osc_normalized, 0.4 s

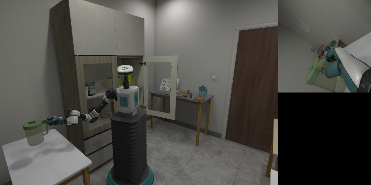R 600 -472 1064, 96 -27 8, -27 -96 0, 9, tips 13 32 124, 23 51 124, 6 60 126, -10 42 56, -22 42 51. Base. Camera 1318 678 1558, -90 -37 -23, -38 92 -1

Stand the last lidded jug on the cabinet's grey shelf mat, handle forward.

[-0.308, 0.101, 0.448, 0.000, 0.007, -0.421, 1.00, 0.000, 0.000, 0.000, 0.000, 0.000, 0.000, 0.000, 0.000, 0.000, 0.000, 0.000, 0.000, 0.000, 0.000, 0.000, 0.000, 0.000, 0.000]
